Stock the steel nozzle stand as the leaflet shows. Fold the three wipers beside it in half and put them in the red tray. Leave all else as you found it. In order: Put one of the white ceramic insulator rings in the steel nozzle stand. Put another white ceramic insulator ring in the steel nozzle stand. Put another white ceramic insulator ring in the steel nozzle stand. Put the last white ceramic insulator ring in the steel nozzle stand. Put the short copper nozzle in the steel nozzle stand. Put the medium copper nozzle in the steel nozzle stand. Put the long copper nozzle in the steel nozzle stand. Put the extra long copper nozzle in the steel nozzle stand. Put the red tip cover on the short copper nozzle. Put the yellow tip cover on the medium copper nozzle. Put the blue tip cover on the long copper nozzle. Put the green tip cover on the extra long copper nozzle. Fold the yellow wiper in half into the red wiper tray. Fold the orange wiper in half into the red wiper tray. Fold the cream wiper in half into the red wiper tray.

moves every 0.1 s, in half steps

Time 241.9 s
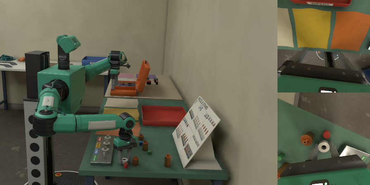C515 R489675568500600501417500444036e402613531 L462620729499600500491500400110e463583820

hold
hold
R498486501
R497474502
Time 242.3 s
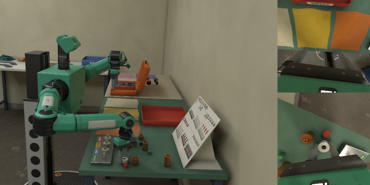C515 R489674568500600500417500444036e402612531 L462620729499600500491500400110e463583820

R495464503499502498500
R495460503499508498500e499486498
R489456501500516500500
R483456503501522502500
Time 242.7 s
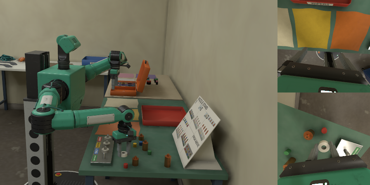C515 R488665568500600500413500451036e401610531 L462620729499600500491500400110e463583820

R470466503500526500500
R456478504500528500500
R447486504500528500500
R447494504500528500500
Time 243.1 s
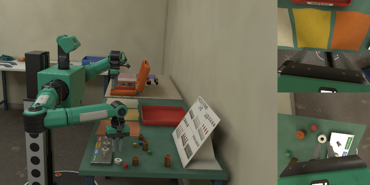C515 R478661569501600500404501470010e393609530 L462620729499600500491500400110e463583820

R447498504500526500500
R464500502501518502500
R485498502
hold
